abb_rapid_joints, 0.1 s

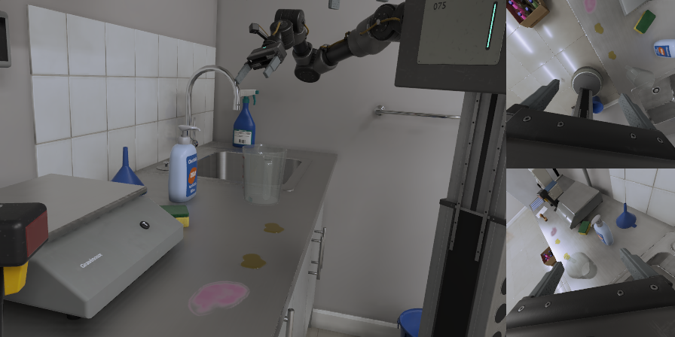R joints -2 68 30 134 -74 -6 113, 453 -416 1241, 69 36 -63, 29 -93 -21, 103. L joints 131 3 -110 81 -80 43 164, 525 59 1387, 0 0 -100, 0 -100 0, 110. Torso joints 933. Camera 1066 639 1244, -50 -84 -22, -86 50 6
T_ROB_R: MoveAbsJ [-2.5,68.3,29.9,133.6,-74.1,-6.3,113.1], vmax, fine, tool0;
T_ROB_R: g_MoveTo 103.4;
T_ROB_L: MoveAbsJ [131.1,3.1,-110.2,80.9,-80.5,43.2,164.0], vmax, fine, tool0;
T_ROB_L: g_MoveTo 110.0;
Set_torso [932.9];

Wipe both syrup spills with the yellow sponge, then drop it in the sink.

T_ROB_R: MoveAbsJ [-0.7,60.2,18.5,131.8,-61.7,-16.3,99.5], vmax, fine, tool0;
T_ROB_R: g_MoveTo 99.4;
T_ROB_L: MoveAbsJ [130.9,3.0,-110.5,80.6,-80.4,43.1,163.7], vmax, fine, tool0;
Set_torso [934.0];
